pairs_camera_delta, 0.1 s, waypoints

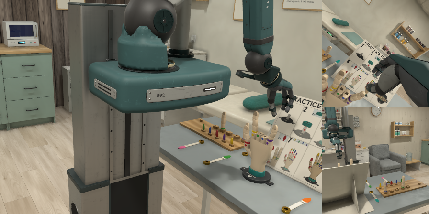R 397 10 1072, 14 89 43, 85 -33 42, 35, tips 15 22 124, 21 72 125, 4 72 126. Base. Camera 587, 5 -95 -31

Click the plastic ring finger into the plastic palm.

position x=+11 y=-11 z=+7 rotation rx=+3.7 ry=+1.4 rz=-7.1 thumb thumb_x=+0 thumb_y=-1 thumb_z=+0 middle middle_x=-1 middle_y=+0 middle_z=+0
